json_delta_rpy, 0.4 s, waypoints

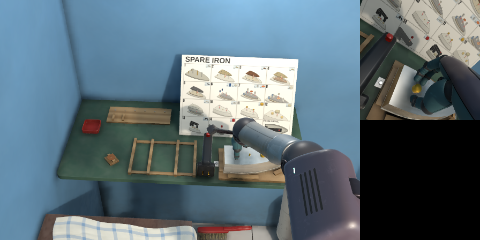R 452 -205 921, 0 1 -100, 64 -77 -1, 27, tips 15 26 124, 24 68 125, 7 68 125, -10 40 66, -21 39 60. Base. Camera -202 623 2014, 56 -48 -67, -66 -75 0

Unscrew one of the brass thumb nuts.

{"arm": {"position": {"x": 1.5, "y": -1.1, "z": 0.6}, "rotation": {"roll": -0.7, "pitch": -0.1, "yaw": -49.9}, "thumb": {"thumb_x": -0.3, "thumb_y": -0.3, "thumb_z": 0.0}, "index": {"index_x": 0.1, "index_y": 0.8, "index_z": 0.0}, "ring": {"ring_x": 0.0, "ring_y": 0.1, "ring_z": -0.4}, "little": {"little_x": -0.6, "little_y": 0.1, "little_z": -0.6}}}
